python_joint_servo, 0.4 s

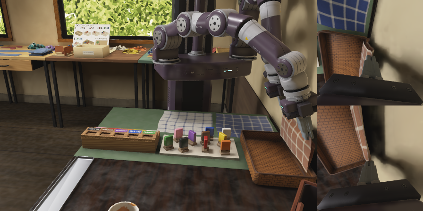R joints -24 67 6 46 17 45 32, 614 114 158, 18 31 -93, 28 89 35, 2. L joints -14 9 57 84 -39 35 28, 428 179 158, 11 34 -93, 31 88 36, 2. Torso joints 673. Base. Camera 1211 -476 525, -91 20 -36, 21 98 0
right.servo_j([-0.427, 1.173, 0.099, 0.806, 0.302, 0.777, 0.564])
right.gripper.move(0.002)
left.servo_j([-0.246, 0.162, 0.986, 1.464, -0.673, 0.607, 0.487])
left.gripper.move(0.002)
torso.move(0.673)
base.move(0.000, 0.000, 0.000)

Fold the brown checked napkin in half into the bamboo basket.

right.servo_j([-0.426, 1.190, 0.105, 0.800, 0.307, 0.759, 0.556])
right.gripper.move(0.003)
left.servo_j([-0.245, 0.185, 1.004, 1.445, -0.692, 0.588, 0.509])
